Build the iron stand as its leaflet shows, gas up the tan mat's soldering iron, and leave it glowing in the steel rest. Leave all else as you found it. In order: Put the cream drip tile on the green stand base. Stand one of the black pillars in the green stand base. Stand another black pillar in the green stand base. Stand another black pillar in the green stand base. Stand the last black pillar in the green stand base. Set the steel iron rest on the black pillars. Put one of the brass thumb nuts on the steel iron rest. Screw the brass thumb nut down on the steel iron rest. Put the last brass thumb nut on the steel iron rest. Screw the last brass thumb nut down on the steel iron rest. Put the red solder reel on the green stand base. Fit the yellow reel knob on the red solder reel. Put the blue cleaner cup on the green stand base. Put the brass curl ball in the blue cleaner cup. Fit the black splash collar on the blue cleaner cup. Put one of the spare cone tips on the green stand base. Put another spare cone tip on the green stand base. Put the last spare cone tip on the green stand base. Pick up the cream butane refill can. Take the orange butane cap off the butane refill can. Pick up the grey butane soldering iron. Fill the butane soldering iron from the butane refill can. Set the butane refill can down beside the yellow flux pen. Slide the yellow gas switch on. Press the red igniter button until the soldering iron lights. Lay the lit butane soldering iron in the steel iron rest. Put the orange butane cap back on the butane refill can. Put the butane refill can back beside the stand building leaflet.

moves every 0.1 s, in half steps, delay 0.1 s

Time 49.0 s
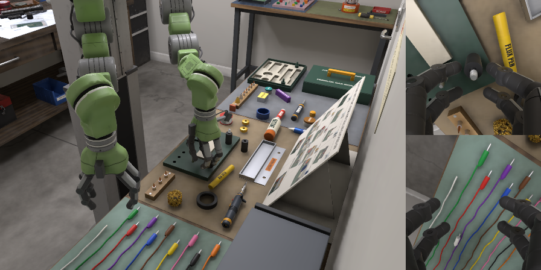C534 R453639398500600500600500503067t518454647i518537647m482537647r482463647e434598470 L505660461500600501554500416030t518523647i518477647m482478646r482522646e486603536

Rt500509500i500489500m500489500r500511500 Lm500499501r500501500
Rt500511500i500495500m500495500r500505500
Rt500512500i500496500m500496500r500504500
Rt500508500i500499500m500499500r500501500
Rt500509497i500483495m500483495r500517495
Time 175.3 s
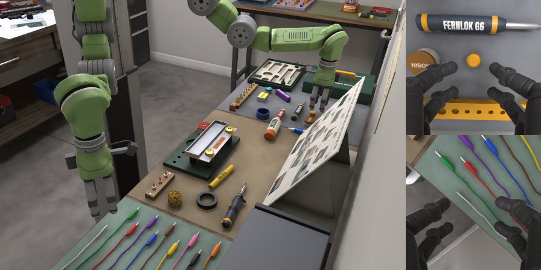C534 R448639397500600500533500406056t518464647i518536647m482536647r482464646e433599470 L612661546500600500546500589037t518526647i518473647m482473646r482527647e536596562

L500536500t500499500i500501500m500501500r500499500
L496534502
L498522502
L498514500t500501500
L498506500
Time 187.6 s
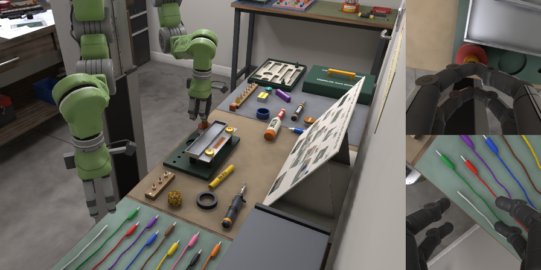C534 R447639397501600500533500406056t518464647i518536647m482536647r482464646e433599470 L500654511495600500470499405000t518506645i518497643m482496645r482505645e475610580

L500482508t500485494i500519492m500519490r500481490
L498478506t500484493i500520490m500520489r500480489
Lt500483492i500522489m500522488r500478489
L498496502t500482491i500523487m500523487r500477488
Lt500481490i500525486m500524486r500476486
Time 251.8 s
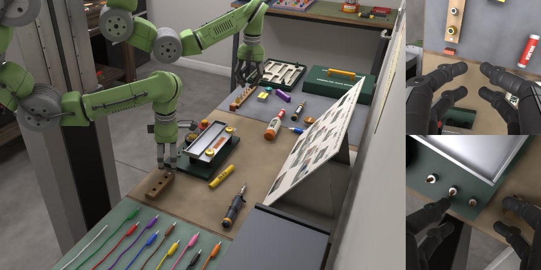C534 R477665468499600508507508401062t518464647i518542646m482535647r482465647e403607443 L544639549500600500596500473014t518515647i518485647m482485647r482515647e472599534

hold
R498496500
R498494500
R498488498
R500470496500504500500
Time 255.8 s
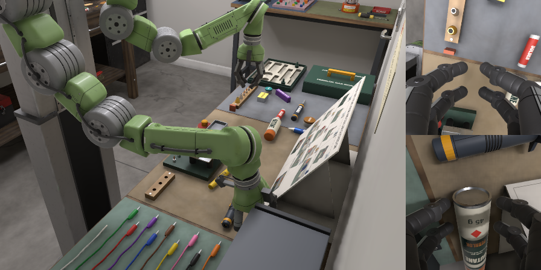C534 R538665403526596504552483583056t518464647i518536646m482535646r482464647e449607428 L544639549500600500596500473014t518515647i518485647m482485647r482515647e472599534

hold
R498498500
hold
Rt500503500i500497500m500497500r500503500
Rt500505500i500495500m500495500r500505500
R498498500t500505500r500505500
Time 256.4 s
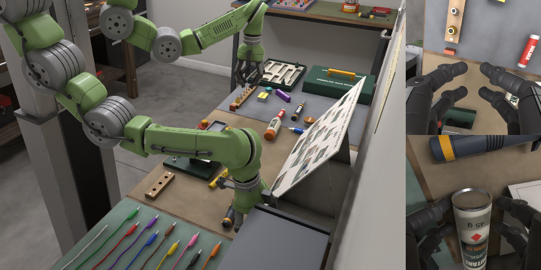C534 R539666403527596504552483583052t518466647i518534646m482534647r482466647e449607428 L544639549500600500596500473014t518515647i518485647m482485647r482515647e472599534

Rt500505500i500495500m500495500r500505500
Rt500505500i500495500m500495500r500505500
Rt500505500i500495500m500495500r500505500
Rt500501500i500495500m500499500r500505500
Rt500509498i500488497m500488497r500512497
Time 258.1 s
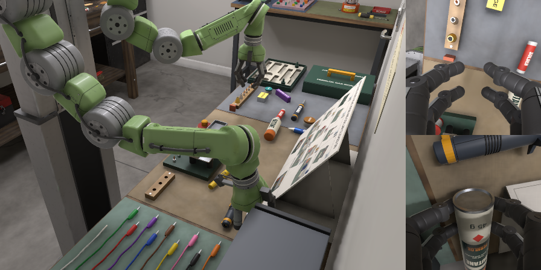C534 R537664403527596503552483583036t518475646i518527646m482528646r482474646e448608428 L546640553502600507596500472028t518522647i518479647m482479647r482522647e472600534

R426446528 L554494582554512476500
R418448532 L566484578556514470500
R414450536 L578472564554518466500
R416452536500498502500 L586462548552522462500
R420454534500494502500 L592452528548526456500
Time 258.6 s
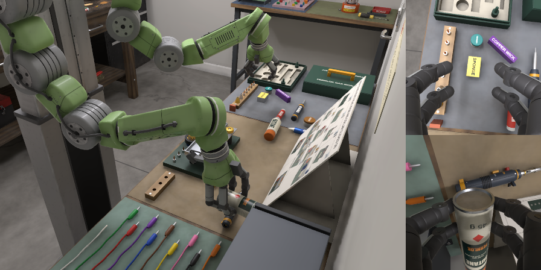C534 R519650411527596503552482583036t518475646i518527646m482528646r482474646e433613434 L562638573525585547591495460052t518534647i518466647m482466647r482534647e474607533

R428456528500486502500 L596444508544528452500
R448460514498464502500 L594438486538532452500
R474464500494442502500 L592434466534536452500
R498470486492420504500 L588432444530542450500
R514474476492404502500 L580432424524546450500
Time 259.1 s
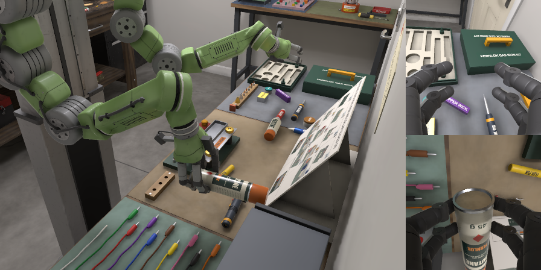C534 R504639416525596507531485594036t518475646i518527646m482528646r482474646e423612437 L588622574565546560573482434052t518534647i518466647m482466647r482534647e473612532

R522474472492396500500 L568434404520550452500
R520474472490396498500 L556436390518552454500
R520472474490398496500 L540442374514556456500
R518474476492402494500 L526448370512558460500
R512480482494426494500 L508464394508548470500
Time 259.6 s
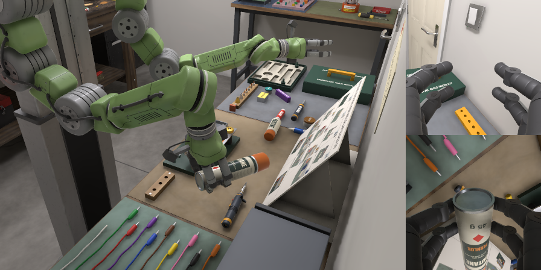C534 R510632409512598518438493578036t518475646i518527646m482528646r482474646e438596429 L607604544597501523523474406052t518534647i518466647m482466647r482534647e470616530

R506486488496450494500 L498480424504534480500
R504490492498464496500 L494488442502526486500
R504492494498468496500 L492488446504524488500
R504490492498468496500 L492486446504524488500
R504490492498466496500 L484486428504530486500
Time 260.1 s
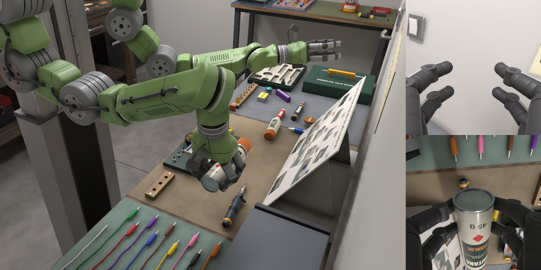C534 R512630406508598519412498548036t518475646i518527646m482528646r482474646e441591427 L608599527599486498495476403052t518534647i518466647m482466647r482534647e468611530

R504490490498466496500 L470486390504546482500e502468498
R504492492500472496500 L454492364506560480500
R502494496500486498500 L440500358508566482500
R498498500500496500500 L424510364508568484500
L412516372508568488500
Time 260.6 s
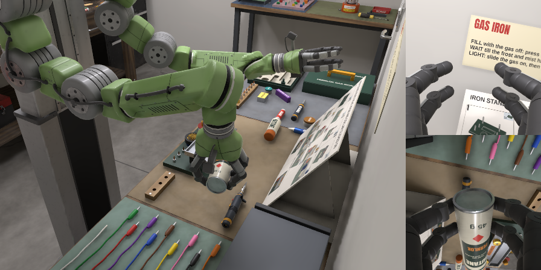C534 R513628404505598520403500524036t518475646i518527646m482528646r482474646e443586425 L596596494584472453448485416052t518534647i518466647m482466647r482534647e468602529

L400524382510566490500e508500498
L392534394512566492500e508498496
R498498500 L384542406514566494500e508502496
L378550418518566496500e508506496
L374556432520566496500e510506496
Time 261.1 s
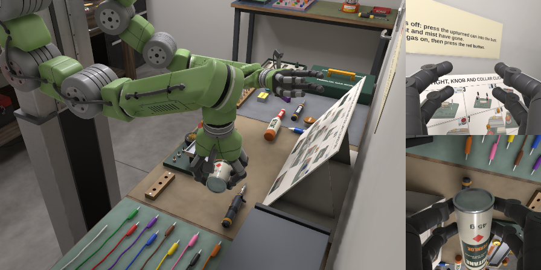C534 R513628404505598520403500524036t518475646i518527646m482528646r482474646e443586425 L568605464541475413409496458052t518534647i518466647m482466647r482534647e468602529

L370564446522564498500e510504496
L370570460524562498500e510504496
L374572474524558498500e510502496
L394564486522550498500
L424548496518536498500
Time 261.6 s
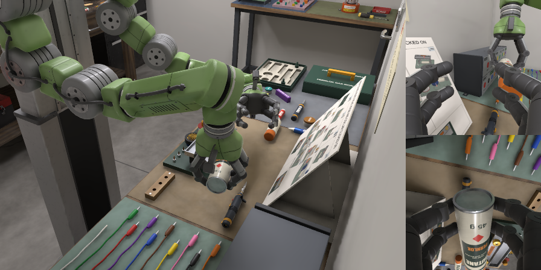C534 R513628404505598520403500524036t518475646i518527646m482528646r482474646e443586425 L533624452490493401400500510052t518534647i518466647m482466647r482534647e468603528

L454530500512524498500
L478514500
hold
hold
hold
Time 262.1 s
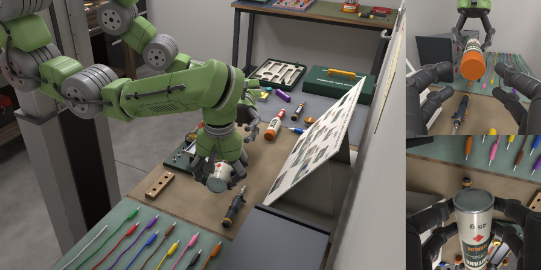C534 R513628404505598520403500524036t518475646i518527646m482528646r482474646e443586425 L525629452476500403403500524052t518534647i518466647m482466647r482534647e468603528

hold
hold
L498496502
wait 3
L496500492
L494500480
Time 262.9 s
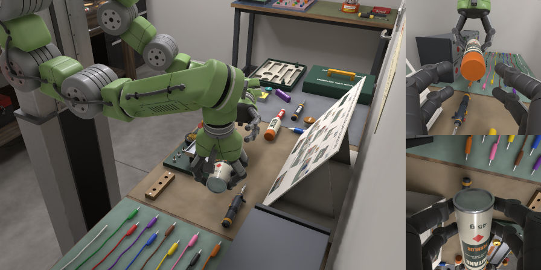C534 R513628404505598520403500524036t518475646i518527646m482528646r482474646e443586425 L525629452476500403403500524052t518534647i518466647m482466647r482534647e468603528

L490500464498500500500
L486500452496500502500
L484502450
L486502456498500500500
L490500470
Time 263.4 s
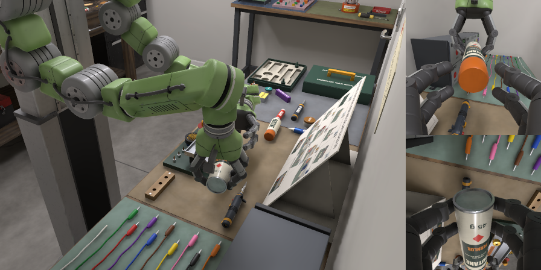C534 R513628404505598520403500524036t518475646i518527646m482528646r482474646e443586425 L522630441476498403403500524052t518534647i518466647m482466647r482534647e469604525

L494498482
L496498492
hold
hold
hold
hold
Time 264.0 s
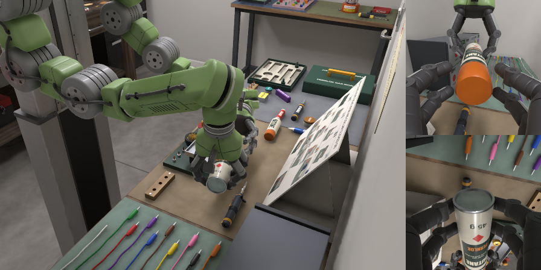C534 R513628404505598520403500524036t518475646i518527646m482528646r482474646e443586425 L521629438476498403403500524052t518534647i518466647m482466647r482534647e469604525

Lt500494500i500505500m500506500r500495500
hold
Lt500494500i500505500r500495500
Lt500494500i500506500m500506500r500494500
Lt500494500i500506500m500506500r500494500
Lt500494500i500506500m500506500r500494500
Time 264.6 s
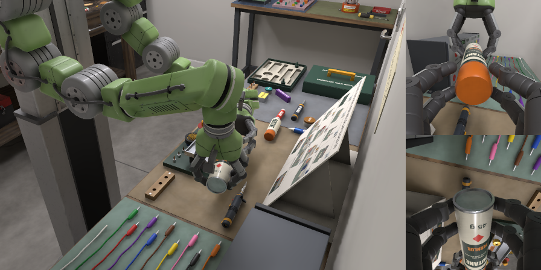C534 R513628404505598520403500524036t518475646i518527646m482528646r482474646e443586425 L521630438476498403403500524035t518524647i518474647m482474647r482527647e469604525

Lt500494500i500506500m500506500r500494500
Lt500494500i500506500m500506500r500494500
Lt500499500i500506500m500503500r500494500
Lt500494498i500506498m500507498r500494498
R498498502 Lt500488495i500516494m500517494r500485494
Lt500481492i500524489m500525489r500476489
R498498500 L498498504t500481492i500525489m500526488r500475489
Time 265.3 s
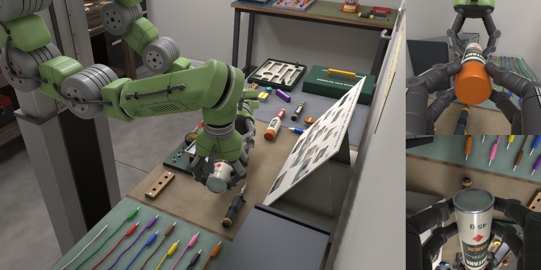C534 R513628404505598520403500524036t518475646i518527646m482528646r482474646e443586425 L521630438476498403403500524025t519520647i518479647m482479647r482521647e469604525

R496498498 L498498506
R496498492 L500500514m500525489
R494498486 L504500522
R492496478 L506500532
R494496484 L508500538t499488496i500517494m500517494r500484494
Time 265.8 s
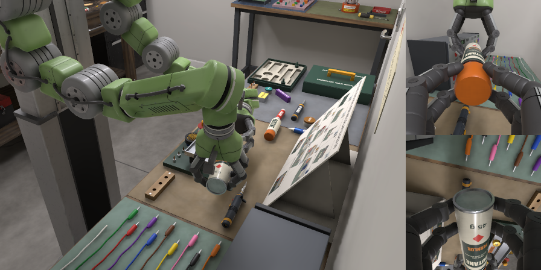C534 R513628403505598520403500524036t518475646i518527646m482528646r482474646e443586425 L522630440476498403403500524023t519518646i518480646m482480646r482520646e469604525

R494498486i500448466m500446466 L506500536
R494498488 L504498528
L502498518r500483494
R498498498
hold
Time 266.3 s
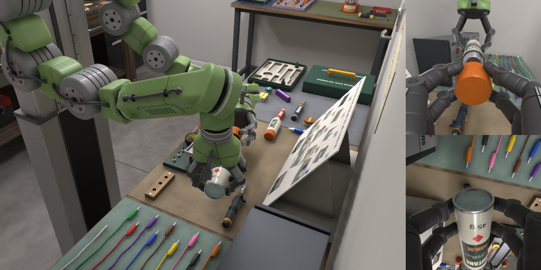C534 R512628399505598520403500524036t518475646i518527645m482528646r482474646e443585423 L524630447476498403403500524023t519519647i518480646m482480646r482521646e469604527

hold
hold
R496484496490492502500
R496468490478482504500 L496500500502500500500
R494442480458470504500 L492504494512502496500
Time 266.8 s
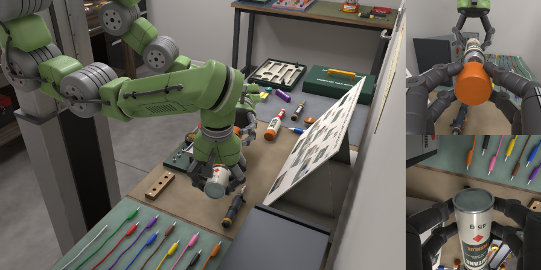C534 R512626398503599515402500520036t518475646i518527645m482528646r482474646e443585424 L524630447476498403403500524023t519519647i518480646m482480646r482521646e469604527

R490424472442460502500 L484512484526504492500
R488408466430450498500e478488544 L472524466550508486500e490494498
R486402462424446494500e470528542 L460534452572512480500e488470488
R484402458424446486500e456554538 L454540442586514472500e496456480
R484406456426448480500 L452544438590516468500
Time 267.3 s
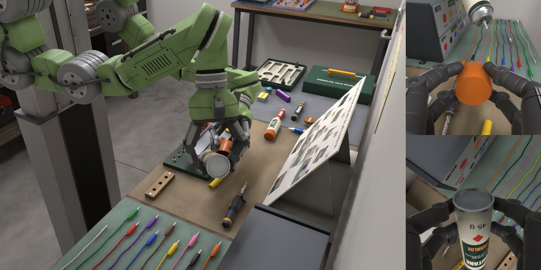C534 R510605389510592461402502479036t518475646i518527645m482528646r482474646e439581433 L517637440471540413405500531023t519519647i518480646m482480646r482521646e466601526

R482410452428448472500 L450550436592516464500
R484408452430446466500 L450550434592514462500t499486494i501518493m501518493r501482493
R484410454436448460500 L452552434588514460500t499485494i501520492m501521492r501479492
R484416458444452458500 L454552438582514460500t499486495i501518493m501518493r501482493
R486434468458464464500 L464546454562510468500t499487495i501518493m501518493r501482493
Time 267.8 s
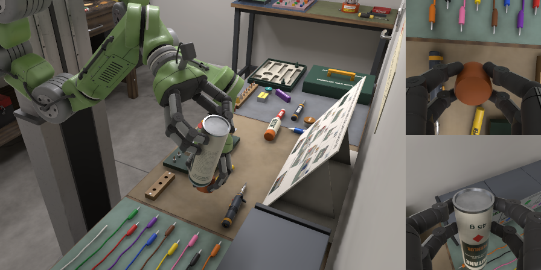C534 R507578375561542433426500433036t518475646i518527645m482528646r482474646e415601440 L504654423489598481411499546023t519519646i518480646m482480646r482521646e471589501

R488454480472474472500 L474540470540506478500i501518493m501518493r501482493
R494474492486486484500 L488530488518504488500i501517494m501517494r501483494
L496518500i501517494m501517494r501483494
L500508506i501517494m501517494r501483494
hold
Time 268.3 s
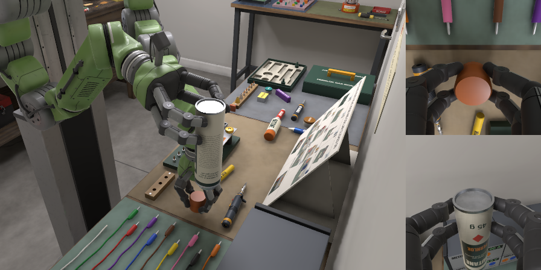C534 R506571372573525437435500424036t518475646i518527645m482528646r482474646e409605442 L501662419500600500413500549023t519519646i518480646m482480646r482521646e471587489

hold
hold
L500506500
L500516502
L500524504
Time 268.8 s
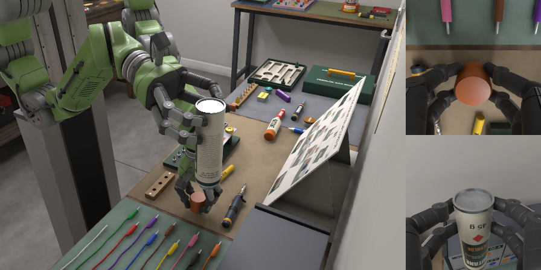C534 R506572371573525437434500424036t518475646i518527645m482528646r482474646e409605442 L501663419500600500413500549023t519519646i518480646m482480646r482521646e471588489

L498526504i501517494m501518494r501483494
Rt501537481 L498520504i501517494m501518494r501483494
L498514502i501517494m501518494r501483494
Li501517494m501518494r501483494
Li501517494m501518494r501483494
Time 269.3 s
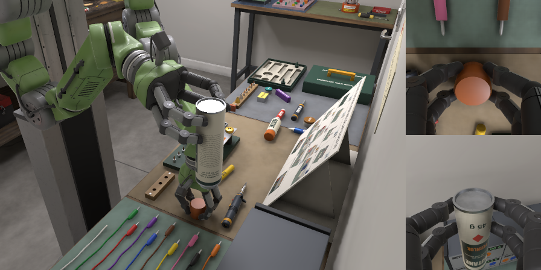C534 R506572372573525437434500424036t519475646i518527645m482528646r482474646e409605442 L501668419500600500413500549023t519519646i518480646m482480646r482521646e471590489

Li501517494m501518494r501483494
Lt499488495i501517493m501518493r501483494
Li501517493m501518493r501483494
Li501517494m501518494r501483494
L500500504i501517494m501518494r501483494
Li501517494m501518494r501483494
Li501517494m501518494r501483494
Li501517494m501518494r501483494
Li501517494m502518494r502483494
Li502517494m502518494r502483494
Lt500494498i501509497m501509497r501491497
Lt500499500i500501500m500501500r500499500
Lt500501500i500499500m500499500r500501500
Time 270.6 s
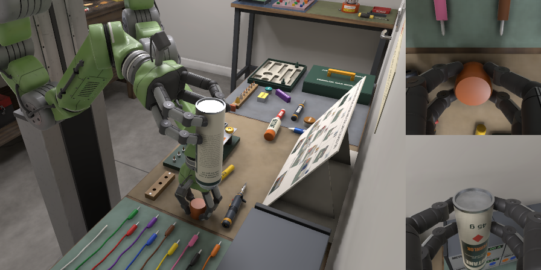C534 R506572371573525437434500424036t519475646i518527645m482528646r482474646e409605442 L501668419500600500413500549025t519520647i518479646m482479647r482521646e471590489

Lt500501500i500499500m500498500r500501500
Lt500502500i500498500m500498500r500502500
Lt500502500i500498500m500497500r500502500
Lt499510500i500491500m500491500r500509500
Li500491500m500492500
Li500494500r500505500
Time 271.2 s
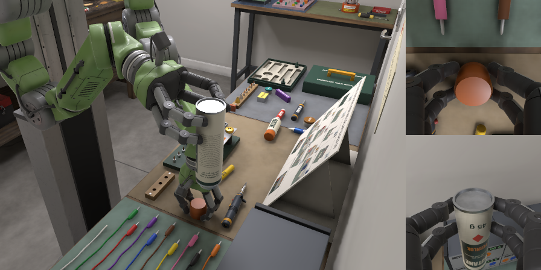C534 R506572371573525437435500424036t519475646i518527645m482528646r482474646e409605442 L501668419500600500413500549038t519527647i518473647m482472647r482527647e471590489

Lt500502500m500498500r500502500
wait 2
L500494502
L500490504
L498478504
L498458502
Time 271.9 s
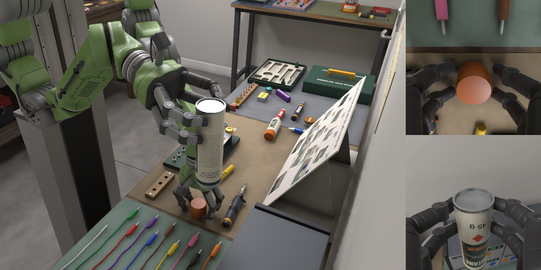C534 R506572371573525437435500424036t519475646i518527645m482528646r482474646e409605442 L501667419500600500413500549046t518531647i518469647m482469647r482531647e471589489

L510442500500498500500
L530436498502494504500
L558450492504490508500
L586476486506488510500
L592502486506488512500
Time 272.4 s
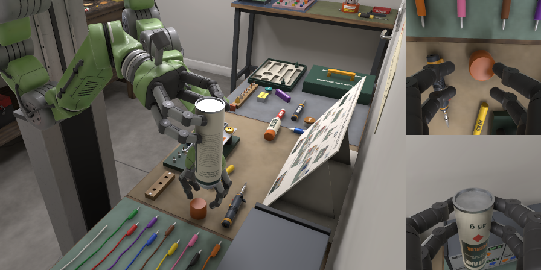C534 R506571372573525437434500424036t519475646i518527645m482528646r482474646e409605442 L509654418496600501410496544046t518531647i518469647m482469647r482531647e479581483

L572516490504490510500
L542518496502494504500
L514514502
L500506504
hold
